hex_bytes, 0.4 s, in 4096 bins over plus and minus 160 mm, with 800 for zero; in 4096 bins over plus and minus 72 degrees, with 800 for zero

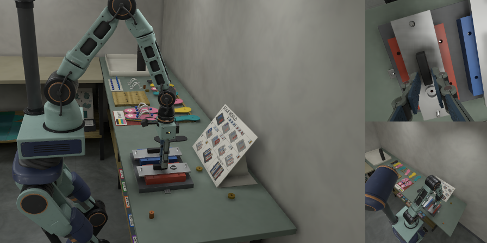R -19 730 1207, 1 100 1, -26 0 96, 23. Base. Camera 1559, 3 41 91, 100 -8 0

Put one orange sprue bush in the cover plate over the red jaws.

8806A47037FB8068B8C67800800800
